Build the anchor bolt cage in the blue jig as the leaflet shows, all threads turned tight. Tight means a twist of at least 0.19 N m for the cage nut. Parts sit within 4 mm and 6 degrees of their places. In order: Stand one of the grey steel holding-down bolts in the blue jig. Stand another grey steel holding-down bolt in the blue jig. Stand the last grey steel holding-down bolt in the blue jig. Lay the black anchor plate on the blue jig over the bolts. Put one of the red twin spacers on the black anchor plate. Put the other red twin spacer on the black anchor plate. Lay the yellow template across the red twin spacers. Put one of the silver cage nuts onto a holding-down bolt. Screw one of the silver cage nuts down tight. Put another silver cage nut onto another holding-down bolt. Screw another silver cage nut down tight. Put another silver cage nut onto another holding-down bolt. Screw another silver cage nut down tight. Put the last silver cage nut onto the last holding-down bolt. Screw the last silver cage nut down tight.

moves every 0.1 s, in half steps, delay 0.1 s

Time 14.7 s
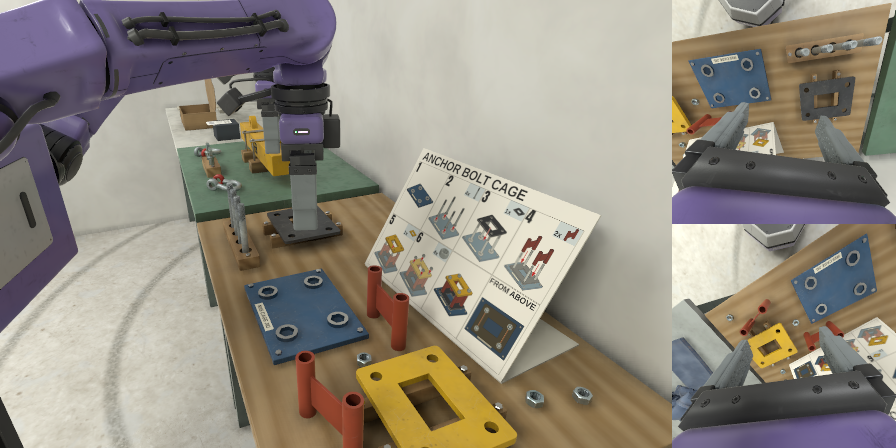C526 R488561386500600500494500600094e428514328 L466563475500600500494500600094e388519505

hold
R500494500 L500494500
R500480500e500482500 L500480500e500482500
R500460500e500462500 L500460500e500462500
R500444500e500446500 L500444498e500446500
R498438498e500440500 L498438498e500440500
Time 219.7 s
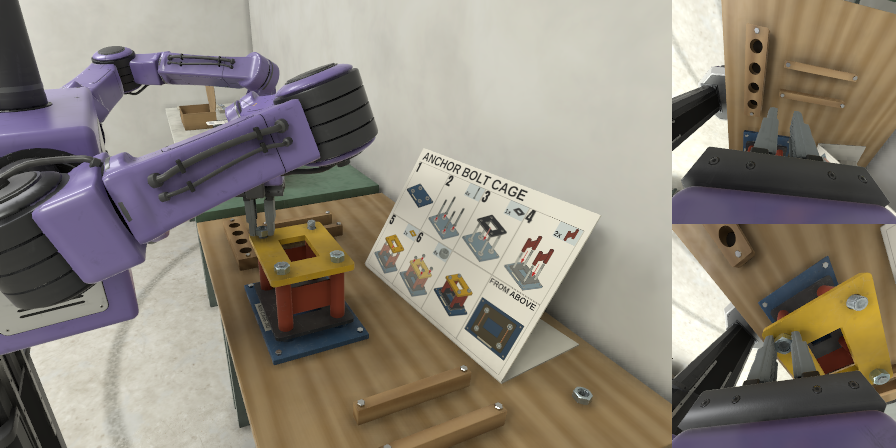C526 R462597443500600500598500480023e496526368 L455586506500600500592500538020e372529518

R500500498500666500500
R500500498500666500500
R500500498500666500500
R498500498500666500500
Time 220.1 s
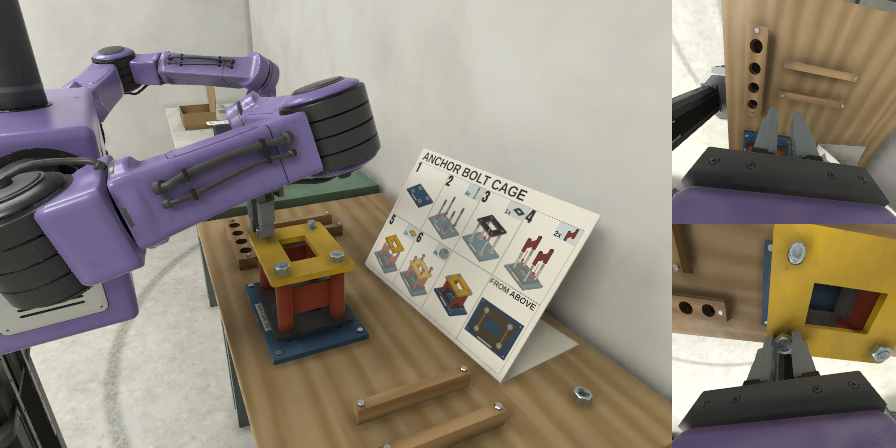C526 R462597443500600500546500411023e497530367 L455586506500600500592500538020e372529518

R498500498500666500500
R498500498500666500500
R498500500500658500500
R500500500500618500500
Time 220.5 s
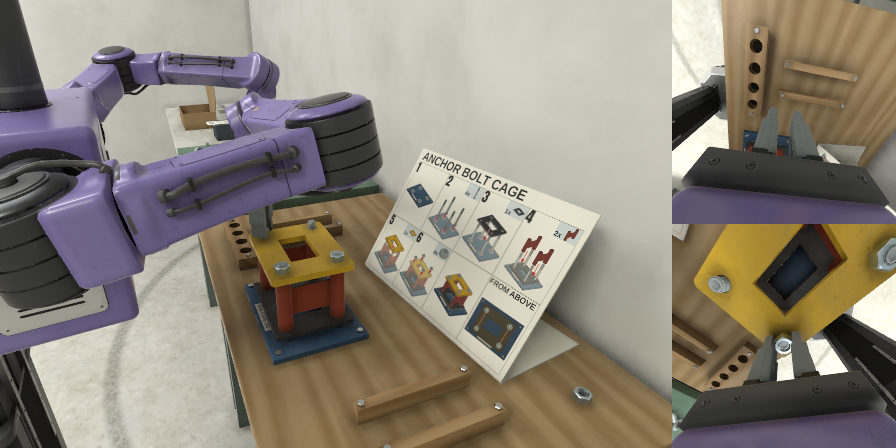C526 R462597442500600500459500409023e498534367 L455586506500600500592500538020e372529518

hold
hold
R498500498500510500500
hold
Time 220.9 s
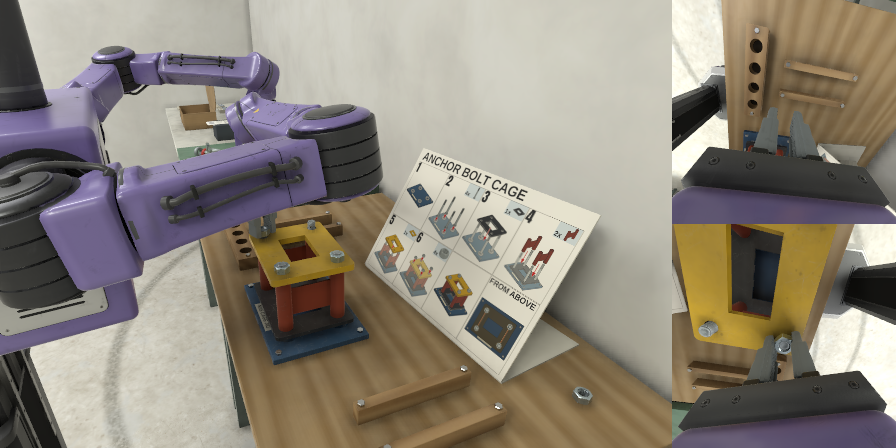C526 R462597442500600500427500432023e499535367 L455586506500600500592500538020e372529518

hold
hold
R500500500500450500511
R500500500500400500500
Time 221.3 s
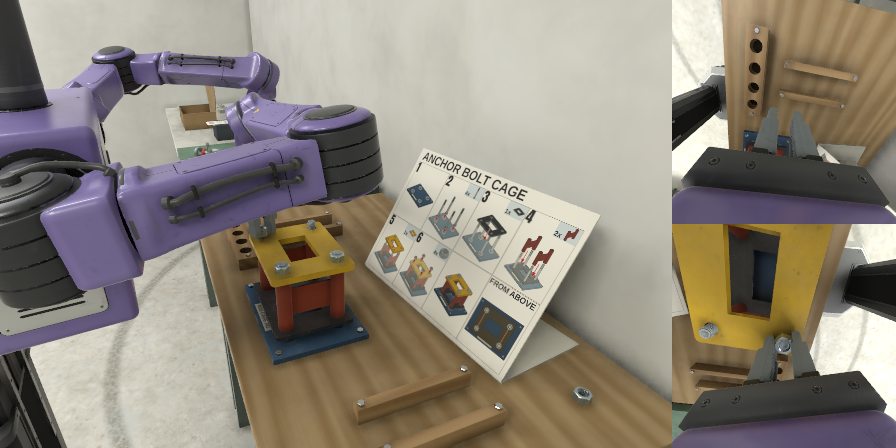C526 R462597442500600500426500432023e499535367 L455586506500600500592500538020e372529518

R500500500500358500500
R500500500500342500500
R500500500500336500500
R500500500500334500500
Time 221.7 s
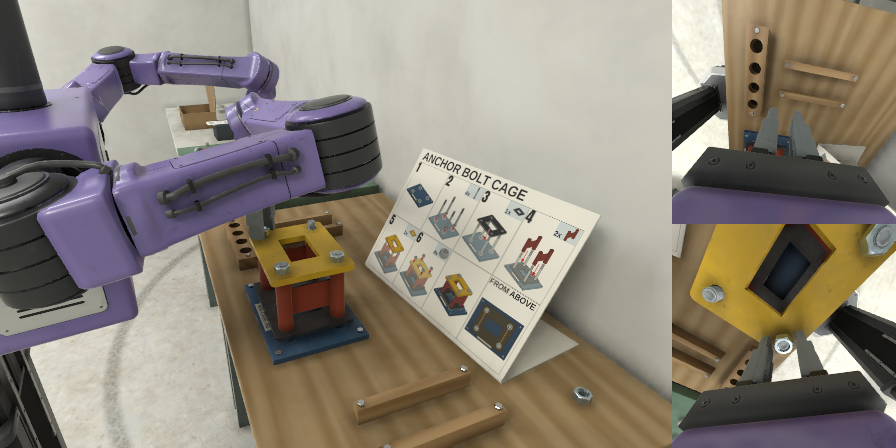C526 R462597443500600500489500401034e498531367 L455586506500600500592500538020e372529518

R500500500500334500500
R500500500500334500500
R500500500500334500500
R500500498500334500500
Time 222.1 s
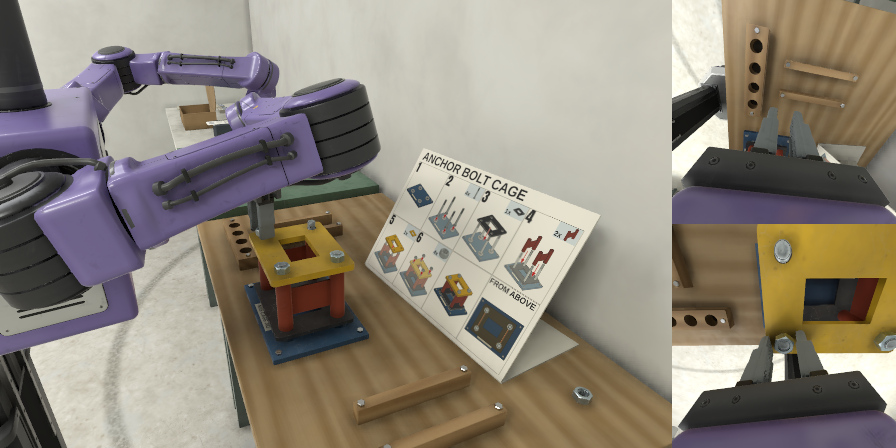C526 R462597442500600500571500429034e497528368 L455586506500600500592500538020e372529518

R500498500500334500500
R500500498500334500500
R500500500500334500500
R500500500500334500500
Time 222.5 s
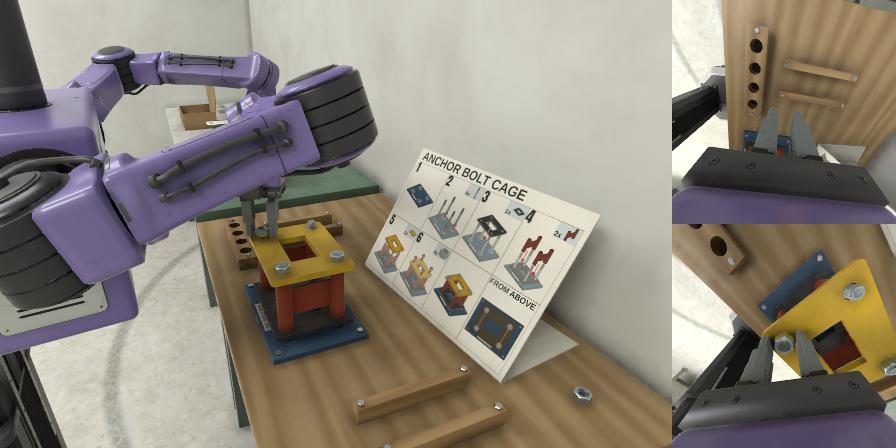C526 R462597442500600500599500511034e496525368 L455586506500600500592500538020e372529518

R500500500500334500500
R500498500500334500500
R500498500500334500500
R500500500500334500500
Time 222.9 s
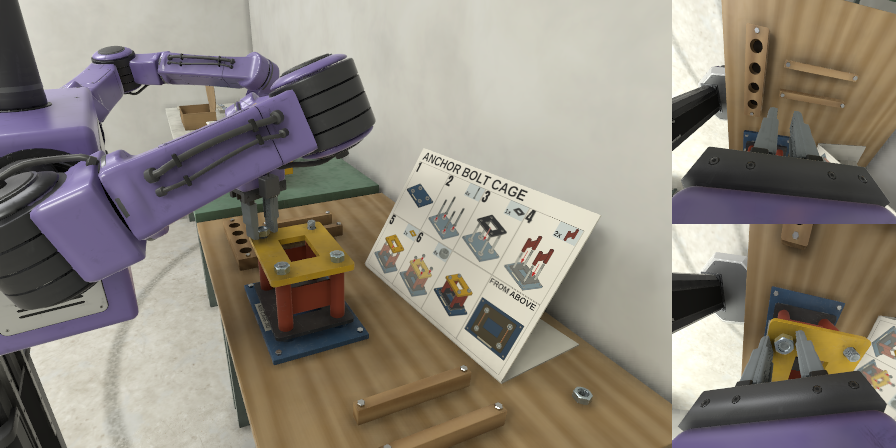C526 R462597443500600500563500578034e495523368 L455586506500600500592500538020e372529518

R500500498500334500500
R500500500500334500500
R500500498500334500500
R500500500500336500500
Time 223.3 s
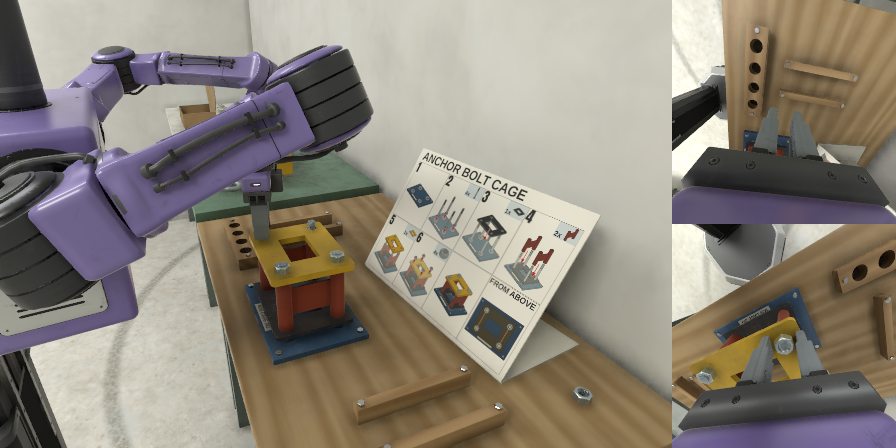C526 R462597442500600500478500598034e494521368 L455586506500600500592500538020e372529518

R500500500500350500500
R500500500500376500500
R500500500500446500500
R500500500500520500466
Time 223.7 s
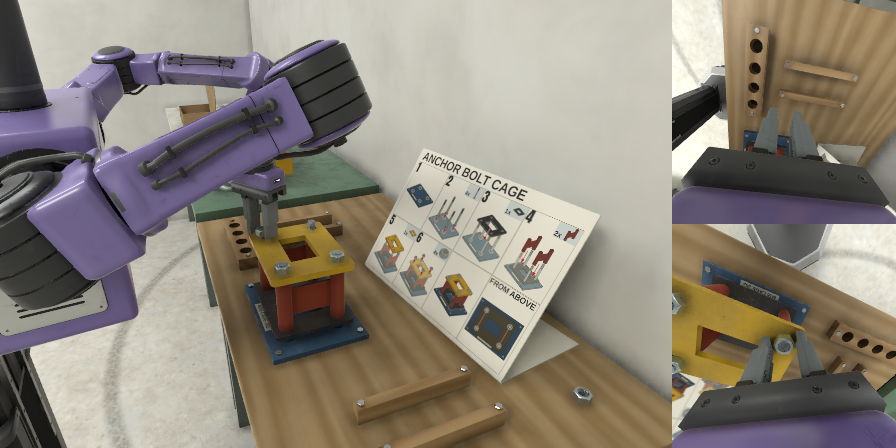C526 R462597442500600500410500545034e494520368 L455586506500600500592500538020e372529518

R500500500500590500500
R500500500500632500500
R500500500500654500500
R500500500500662500500
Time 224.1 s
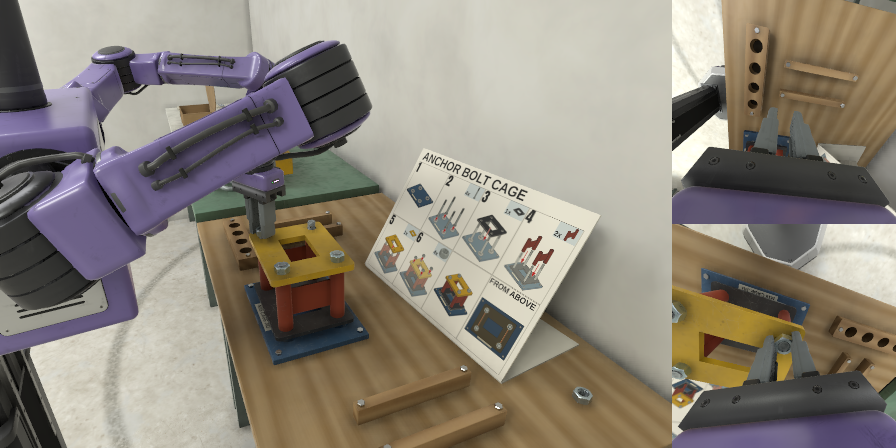C526 R462597442500600500437500578023e494521368 L455586506500600500592500538020e372529518

R500500500500664500500
R500500498500666500500
R500500498500666500500
R500500498500666500500
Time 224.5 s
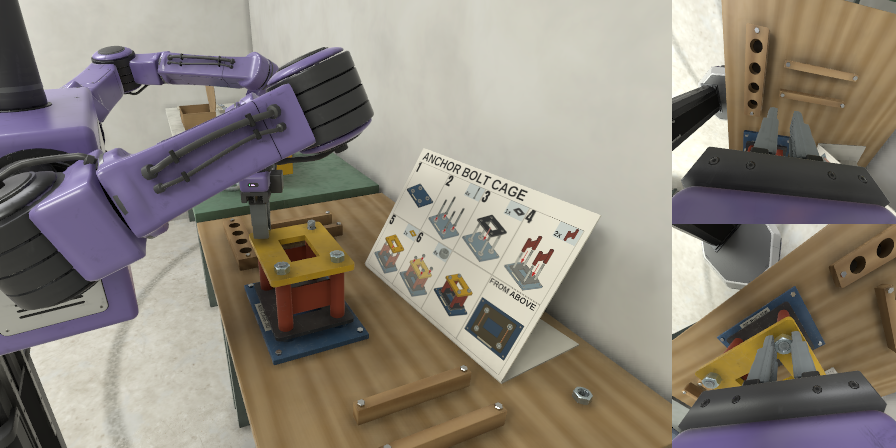C526 R462597443500600500509500600023e495522368 L455586506500600500592500538020e372529518

R500500498500666500500
R500500498500666500500
R500500498500666500500
R500500498500666500500
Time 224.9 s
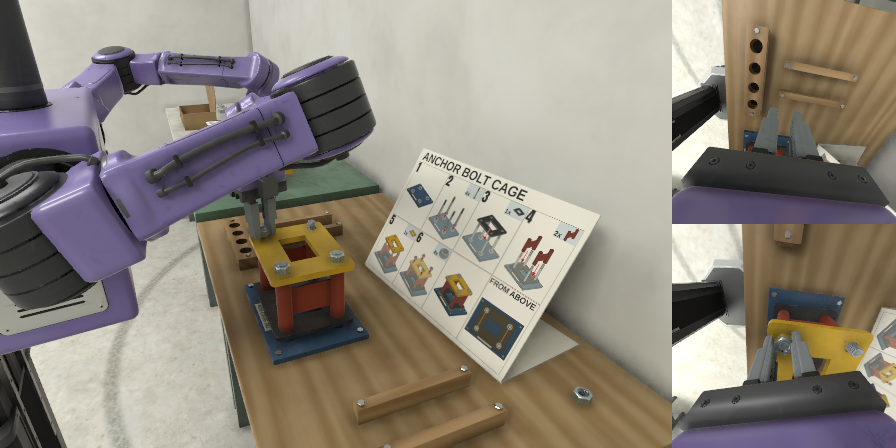C526 R462598443500600500589500545023e496524368 L455586506500600500592500538020e372529518

R500500498500666500500
R500500498502668500500
R500500498502668500500
R500500498500666500500
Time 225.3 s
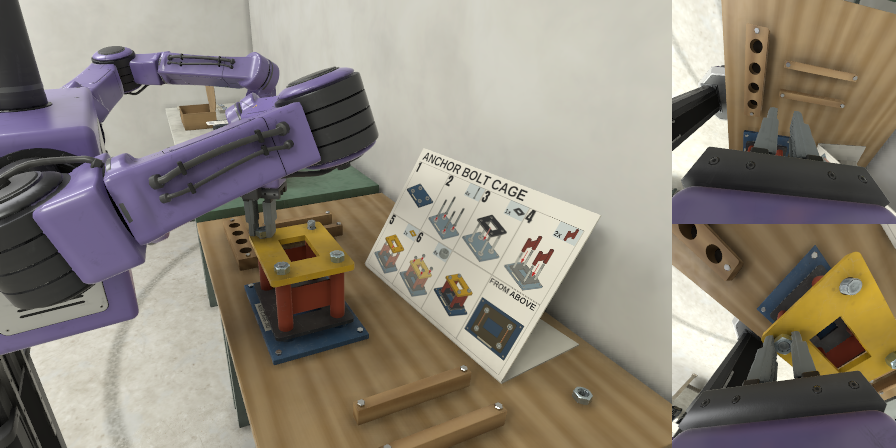C526 R462598443500600500591500459023e497527368 L455586506500600500592500538020e372529518

R500500498500666500500
R498500500500666500500
R498500498500666500500
R498500498500666500500
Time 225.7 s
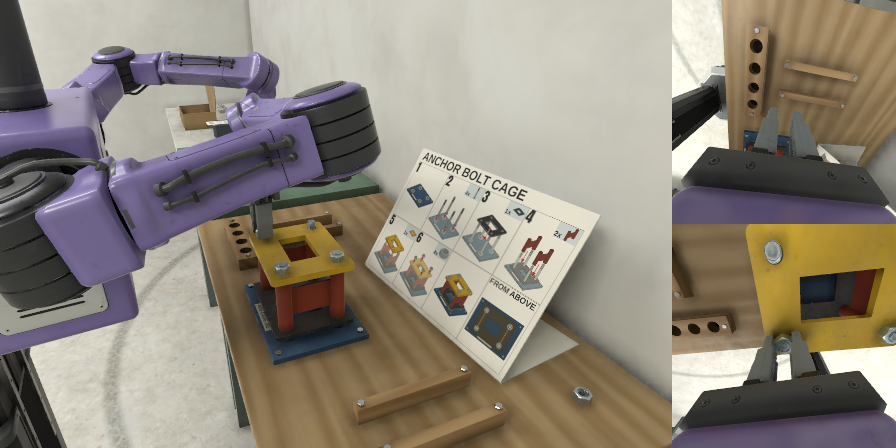C526 R462598443500600500524500403023e498531368 L455586506500600500592500538020e372529518

R498500498500666500500
R500500500500658500500
R500500500500616500500
R500500500500568500500
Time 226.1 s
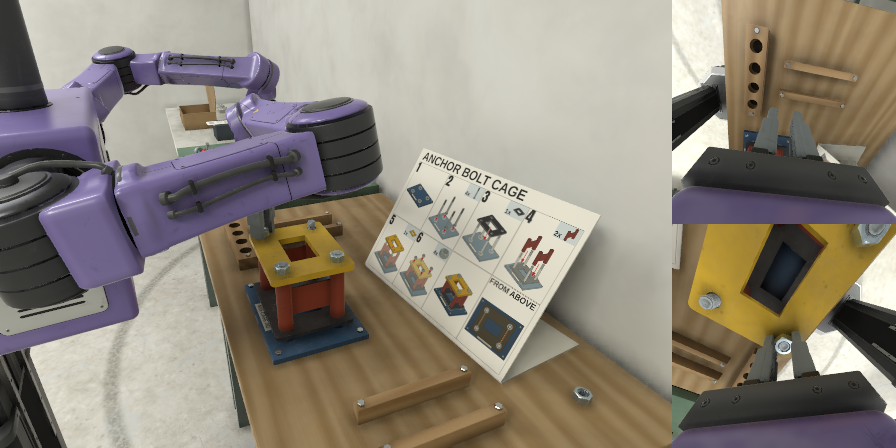C526 R462598442500600500441500419023e498535367 L455586506500600500592500538020e372529518

hold
hold
hold
hold
